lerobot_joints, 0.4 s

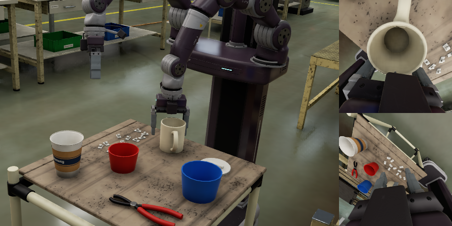R joints 6 36 10 81 20 44 23, 573 -192 972, 20 22 -96, -64 -71 -29, 53. L joints -22 44 22 87 -1 27 62, 457 33 807, 0 1 -100, 64 -77 -1, 94. Torso joints 687. Camera 1551 730 1407, -78 -50 -38, -56 82 8
{"right_j1.pos": 6.1, "right_j2.pos": 36.3, "right_j3.pos": 10.1, "right_j4.pos": 80.8, "right_j5.pos": 19.8, "right_j6.pos": 44.1, "right_j7.pos": 22.8, "right_grip.pos": 56, "left_j1.pos": -21.7, "left_j2.pos": 44.5, "left_j3.pos": 21.6, "left_j4.pos": 86.7, "left_j5.pos": -1.0, "left_j6.pos": 27.2, "left_j7.pos": 62.2, "left_grip.pos": 100, "t1.pos": 687.4}

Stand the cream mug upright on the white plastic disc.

{"right_j1.pos": 6.2, "right_j2.pos": 36.3, "right_j3.pos": 10.1, "right_j4.pos": 80.8, "right_j5.pos": 19.8, "right_j6.pos": 44.1, "right_j7.pos": 22.8, "right_grip.pos": 56, "left_j1.pos": -16.5, "left_j2.pos": 47.0, "left_j3.pos": 20.1, "left_j4.pos": 83.0, "left_j5.pos": -0.2, "left_j6.pos": 29.7, "left_j7.pos": 58.0, "left_grip.pos": 100, "t1.pos": 687.4}
